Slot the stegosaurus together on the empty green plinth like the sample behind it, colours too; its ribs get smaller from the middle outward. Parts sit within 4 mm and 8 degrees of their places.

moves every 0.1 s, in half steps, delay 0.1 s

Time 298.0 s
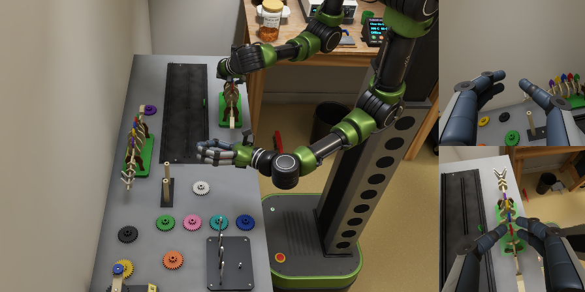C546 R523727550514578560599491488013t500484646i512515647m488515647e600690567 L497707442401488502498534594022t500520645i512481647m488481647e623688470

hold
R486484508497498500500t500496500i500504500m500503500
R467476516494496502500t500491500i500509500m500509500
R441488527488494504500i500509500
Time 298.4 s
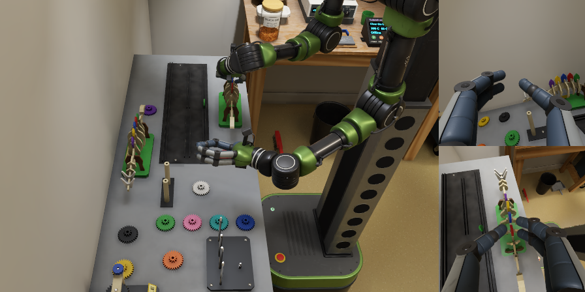C546 R521725550514579559599491489019t500481646i512518647m488518647e599689567 L497707442401488502498534594022t500520645i512481647m488481647e623688470

R423516537485492503500
R419552541482490503500
R423578537484490502500
R437598533485492503500
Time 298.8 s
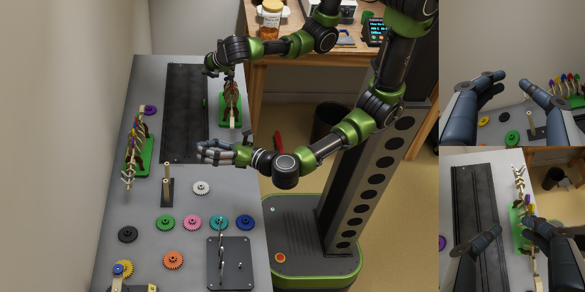C546 R508731556511584553599491494031t500475646i512524647m488524647e596689566 L497707442401488502498534594022t500520645i512481647m488481647e623688470

R448604527488492504500
R459600522491494504500
R467588516492494503500
R478574511
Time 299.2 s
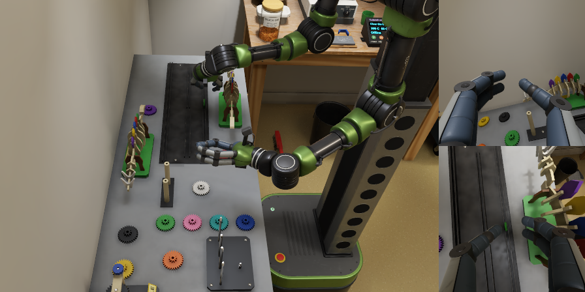C546 R499749560508587548600492498031t500475646i512524647m488524647e592689565 L497707442401488502498534594022t500520645i512481647m488481647e623688470

R487558507
R495536503
R500518503
hold
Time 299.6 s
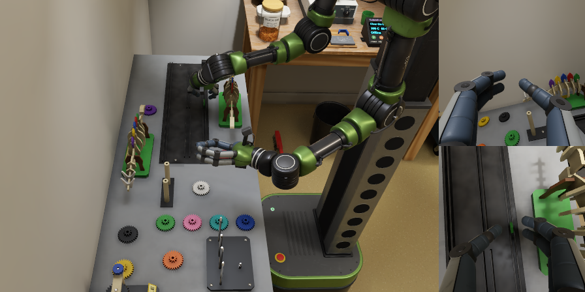C546 R498755561507588547600492499031t500475646i512524647m488524647e590688565 L497707442401488502498534594022t500520645i512481647m488481647e623688470

hold
hold
R503510500t500505500i500496500m500495500
R502522499t500506500i500495500m500494500
R503534498t500506500i500495500
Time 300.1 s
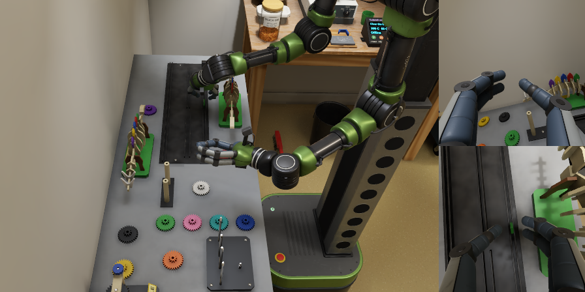C546 R498757561507588547600492499027t500477646i512523647m488522647e590688565 L497707442401488502498534594022t500520645i512481647m488481647e623688470

R503538498497500500500t500506500i500495500m500494500
R504534499t500506500i500495500m500494500
R503526500t500506500i500495500m500494500
R503516500t500506500i500495500m500494500
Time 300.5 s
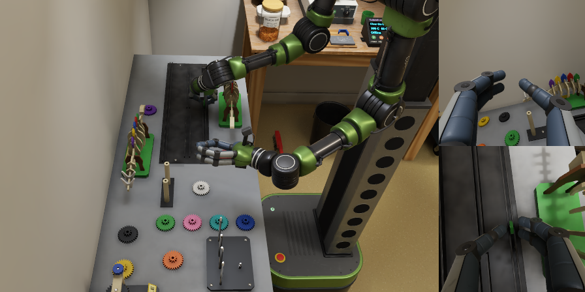C546 R498763560508588547600492499014t500485646i512517647m488515647e589688564 L497707442401488502498534594022t500520645i512481647m488481647e623688470

Rt500506500i500495500m500494500
Rt500506500i500495500m500494500
Rt500506500i500495500m500494500
Rt500501499i500494500m500499499
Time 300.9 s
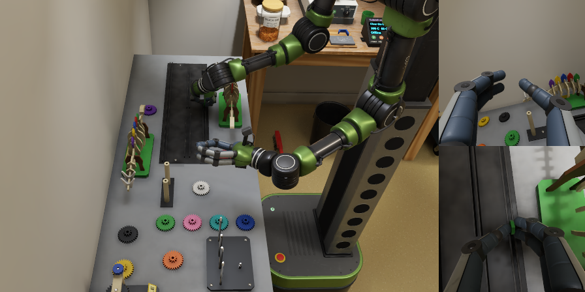C546 R498764560507588546600492499002t500491646i512511647m488510648e589688564 L497707442401488502498534594022t500520645i512481647m488481647e623688470

Rt500505498i500497499m500495498
R501496502t500513493i500492496m500490495
R501492502t500520490i500488494m500485493
R501482502t500520489i500486493m500484492
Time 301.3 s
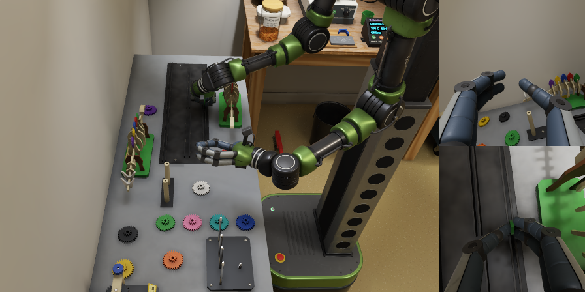C546 R498764560507588546600492499000t500492646i512510647m488509647e589688564 L497707442401488502498534594022t500520645i512481647m488481647e623688470

R503478500
R503480500
hold
hold
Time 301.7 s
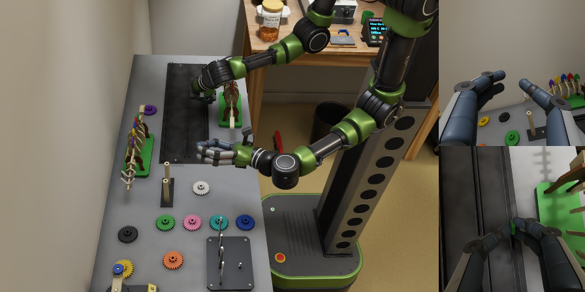C546 R498761561507588546600492499000t500493645i512510646m488508647e590688565 L497707442401488502498534594022t500520645i512481647m488481647e623688470

hold
hold
R505474497
R511446492
R528418480502500499500
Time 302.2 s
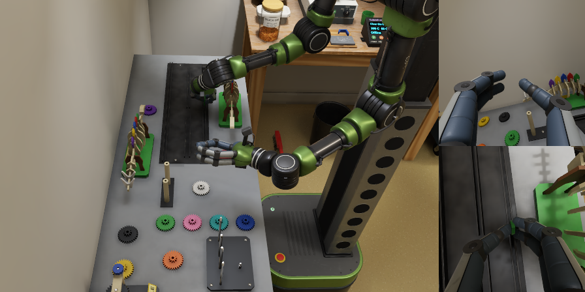C546 R499757560507588546600492499000t500493645i512510646m488508647e591689565 L497707442401488502498534594022t500520645i512481647m488481647e623688470

R543402471503500498500
R555392463502500496500
R561388459504500495500
R564388455503502493500
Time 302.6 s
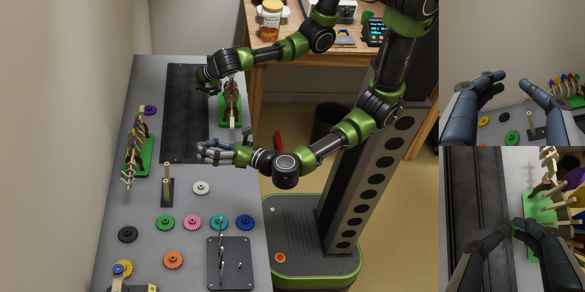C546 R506741555508588547600491499000t500493645i512510646m488508647e597689566 L497707442401488502498534594022t500520645i512481647m488481647e623688470

R568392451503502493500
R573404448503502493500
R576424448503500493500
R561476459
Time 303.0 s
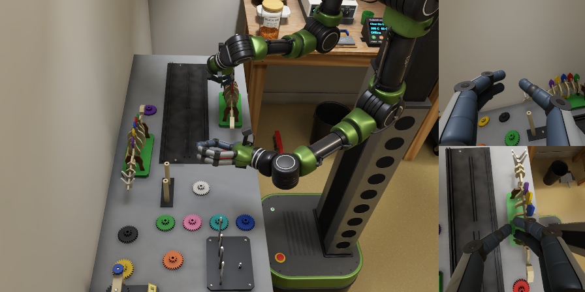C546 R518724546511587549599488499000t500493645i512510646m488508647e599689567 L497707442401488502498534594022t500520645i512481647m488481647e623688470

R540526474
R521556488
R509558496
R504540499
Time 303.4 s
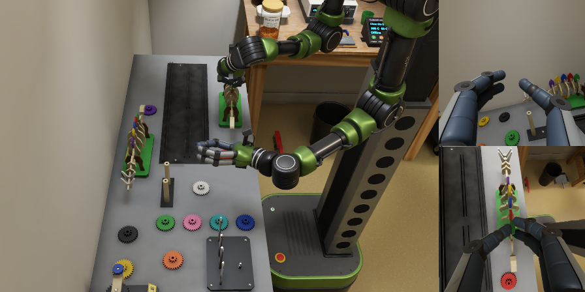C546 R523729543512586549599487499000t500493645i512510646m488508647e601690568 L497707442401488502498534594022t500520645i512481647m488481647e623688470

hold
R503506500500500500500
hold
hold
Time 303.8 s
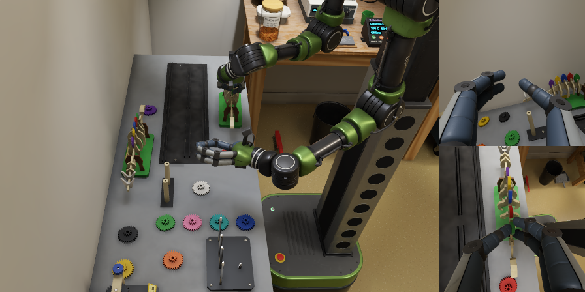C546 R523733543512586549599486499000t500493645i512510646m488508647e601690568 L497707442401488502498534594022t500520645i512481647m488481647e623688470

hold
R501502502501500502500t500518491i500485493
R501506502501500504500
R503508500
R503508500
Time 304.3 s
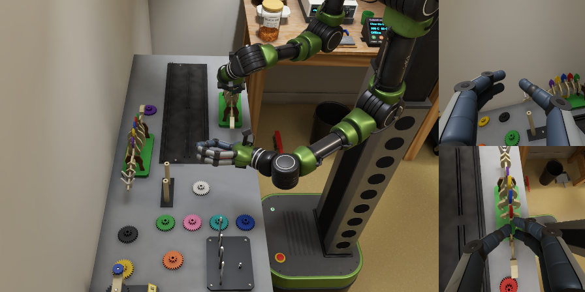C546 R523733543511586550599488499000t500493645i512510646m488508647e602690568 L497707442401488502498534594022t500520645i512481647m488481647e623688470

R503508500
R501508502
R501508502
R502508503
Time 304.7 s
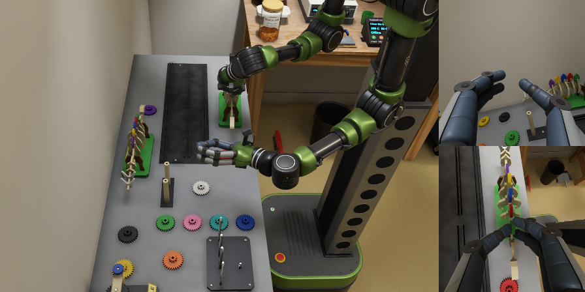C546 R523735543511586550599488499000t500493645i512510646m488508647e602690568 L497707442401488502498534594022t500520645i512481647m488481647e623688470

R504510502
R504510502
R504510502
R502510503
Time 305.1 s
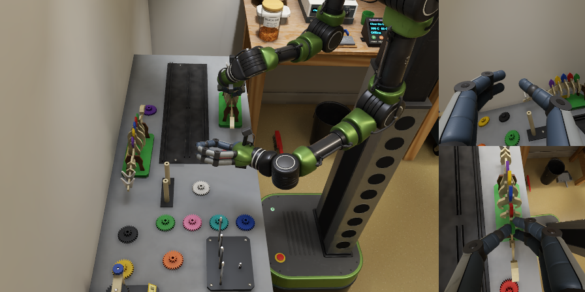C546 R523736543511586550599488499000t500493645i512510646m488508647e602690568 L497707442401488502498534594022t500520645i512481647m488481647e623688470

R502510503498502501500
R503512505495502503500
R503512505495504503500
R503510505494502502500
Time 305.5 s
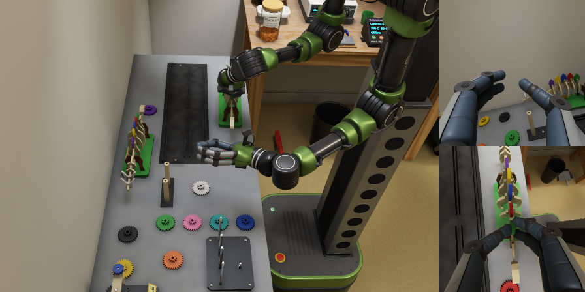C546 R523738543510587548599489498000t500493645i512510646m488508647e603690569 L497707442401488502498534594022t500520645i512481647m488481647e623688470

R502506503496502501500
hold
hold
R501502502500500500500t500513494i500488495m500487495
R501500502t500504498i500496498m500496498
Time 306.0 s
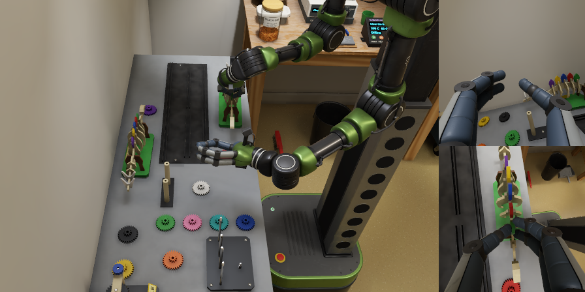C546 R523738543510588547599490497000t500493645i512510646m488509647e603690569 L497707442401488502498534594022t500520645i512481647m488481647e623688470

R501498502t500499500i500501500m500501500
R501496502t500498500i500502500m500502500
R501490502t500497500i500503500m500503500
R503482500t500496500i500504500m500504500
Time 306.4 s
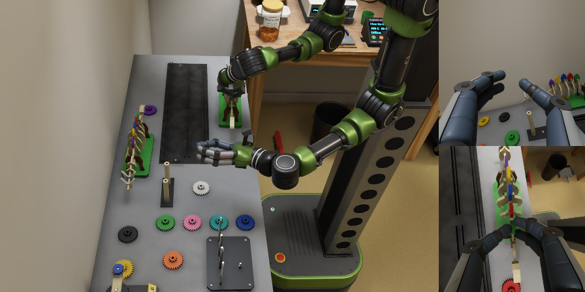C546 R523738543510588547599490497003t500491645i512512647m488511647e603690569 L497707442401488502498534594022t500520645i512481647m488481647e623688470

R503468500t500494500i500505500m500504500
R502458499i500502500
R502458499
R501464502
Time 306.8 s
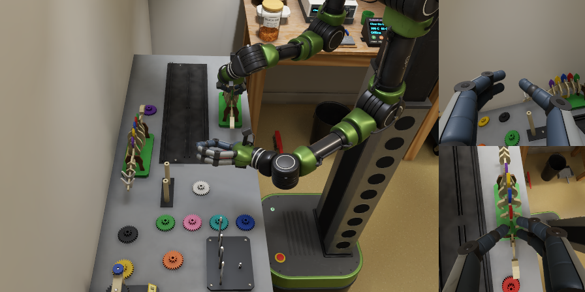C546 R523733543510588547599490497013t500485645i512516647m488515647e603690569 L497707442401488502498534594022t500520645i512481647m488481647e623688470

R501478502
hold
R503496500
hold
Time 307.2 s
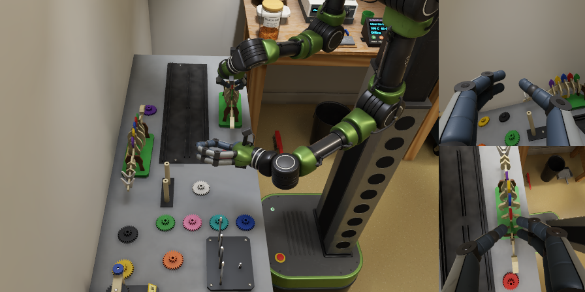C546 R523729543510588547599490497013t500484645i512515647m488515647e603690569 L497707442401488502498534594022t500520645i512481647m488481647e623688470

hold
R503478500t500492500i500508500m500508499
R506456501t500483500i500516500m500516499
R514432500t500483500i500517500m500517500
R524422500m500512500
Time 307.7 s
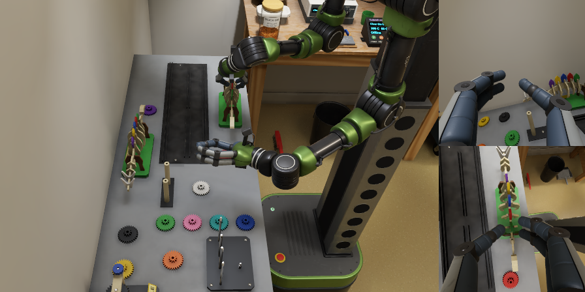C546 R523725543510588547599490497033t500474646i512525647m488524646e602690569 L497707442401488502498534594022t500520645i512481647m488481647e623688470

R530422501
R528428502i500502500
R526440501
R520454500
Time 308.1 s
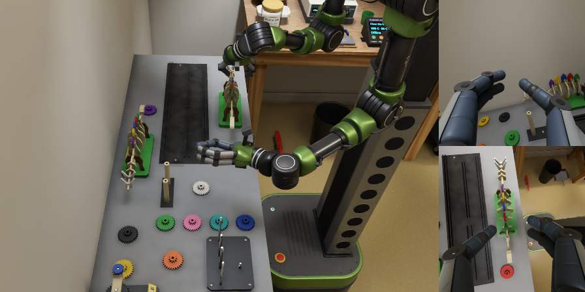C546 R527713543510588547599490497049t500466646i512533647m488533647e602690568 L497707442401488502498534594022t500520645i512481647m488481647e623688470

R513472501
hold
R504494502
hold
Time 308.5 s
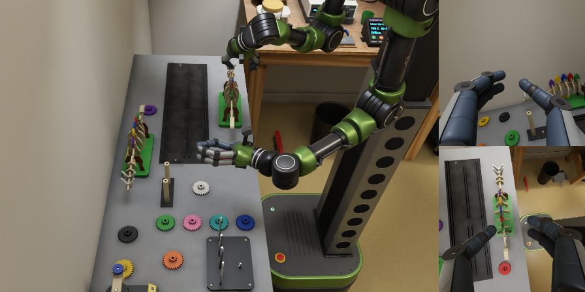C546 R529708543510588547599490497049t500466646i512533647m488533647e602690568 L497707442401488502498534594022t500520645i512481647m488481647e623688470

hold
hold
hold
R503500500
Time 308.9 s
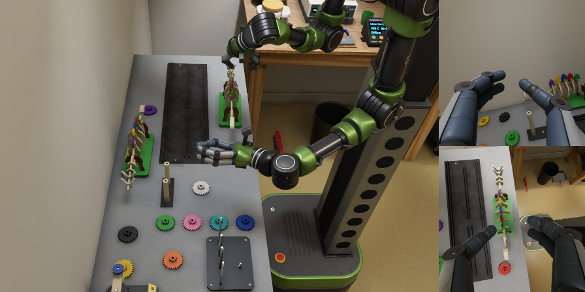C546 R529708543510588547599490497049t500466646i512533647m488533647e602690568 L497707442401488502498534594022t500520645i512481647m488481647e623688470

hold
hold
hold
hold
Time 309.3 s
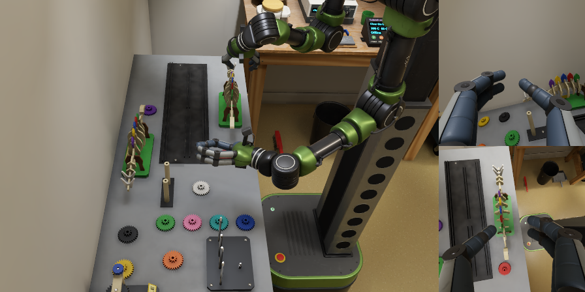C546 R529708543510588547599490497049t500466646i512533647m488533647e602690568 L497707442401488502498534594022t500520645i512481647m488481647e623688470

done
